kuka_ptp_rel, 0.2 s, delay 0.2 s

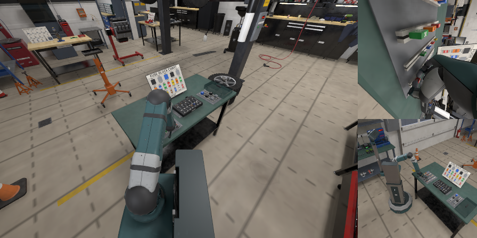R joints 97 55 108 -33 -68, -42 -594 15, -61 -39 -69, 65 -75 -15, 6, tips 18 31 107, 18 61 108, 6 44 67. Torso joints 745. Base. Head -90 47. Camera -60 93 817, 0 -69 -73, -100 0 0

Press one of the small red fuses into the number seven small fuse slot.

GRIP(2.8)
